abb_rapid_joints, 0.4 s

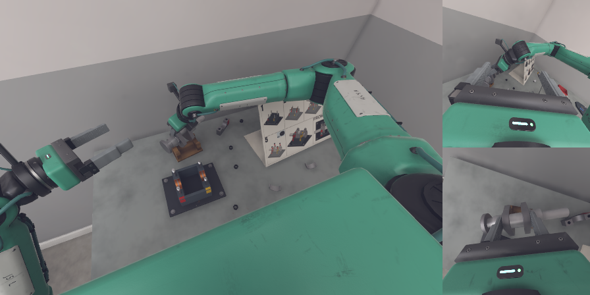R joints 79 34 -93 109 -125 66 53, 614 -57 169, 43 23 -87, 48 -88 0, 60. L joints 11 22 -3 144 -110 67 2, 446 97 377, 47 -88 -12, -83 -48 28, 110. Torso joints 782. Base. Head -22 54. Camera 127 -28 683, 54 -22 -81, -37 -93 0
T_ROB_R: MoveAbsJ [78.5,33.8,-92.5,108.5,-125.4,65.8,53.2], vmax, fine, tool0;
T_ROB_R: g_MoveTo 59.8;
T_ROB_L: MoveAbsJ [11.4,22.1,-3.2,143.8,-109.8,66.7,1.8], vmax, fine, tool0;
T_ROB_L: g_MoveTo 110.0;
Set_torso [782.5];
Set_base [0.0,0.0,0.0];
Set_head [-22.0,54.0];

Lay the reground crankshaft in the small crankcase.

T_ROB_R: MoveAbsJ [81.8,37.3,-92.8,110.8,-115.6,59.0,32.9], vmax, fine, tool0;
T_ROB_R: g_MoveTo 49.6;
T_ROB_L: MoveAbsJ [11.1,22.1,-3.1,144.1,-109.8,66.6,1.6], vmax, fine, tool0;
Set_head [-22.1,53.9];
